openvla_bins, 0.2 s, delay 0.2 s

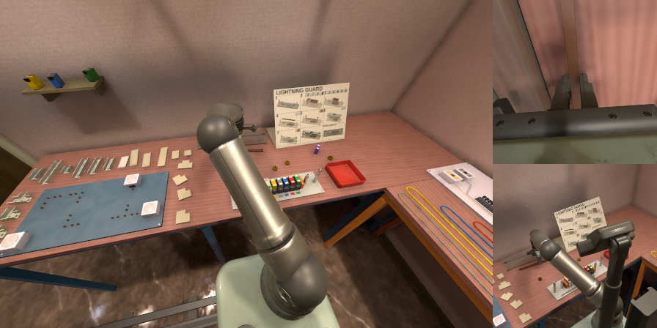R -49 -76 890, 0 66 75, 5 75 -66, 13. Base. Head -12 49. Camera 633, 0 -66 -75

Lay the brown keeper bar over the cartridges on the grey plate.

145 137 103 128 125 124 0 128 128 128 128 128
